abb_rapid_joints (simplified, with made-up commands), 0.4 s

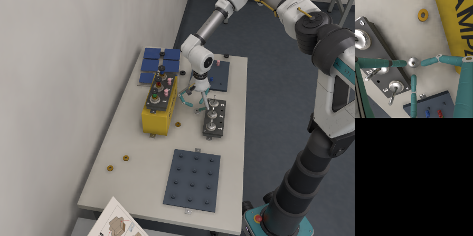R joints 63 94 -97 112 -103 57 -72, 289 -453 11, 0 0 -100, 6 -100 0, 39, tips 0 -26 167, 22 13 168, -23 13 168. Torso joints 479. Base. Camera 743 461 1063, -25 -63 -74, -94 35 2
MoveAbsJ [62.9,93.8,-97.4,111.7,-102.7,57.3,-72.0], v10, fine, tool0;
g_MoveTo 39.4;
Set_thumb [0.0,-26.1,167.5];
Set_index [22.2,13.0,167.8];
Set_middle [-23.0,13.0,167.8];
Set_torso [479.2];
Set_base [0.0,0.0,0.0];

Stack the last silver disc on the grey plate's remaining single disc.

MoveAbsJ [61.2,91.6,-98.8,109.4,-103.8,54.4,-71.4], v50, fine, tool0;
g_MoveTo 39.1;
Set_thumb [0.0,-26.4,167.4];
Set_index [22.9,13.2,167.7];
Set_middle [-23.1,13.3,167.8];
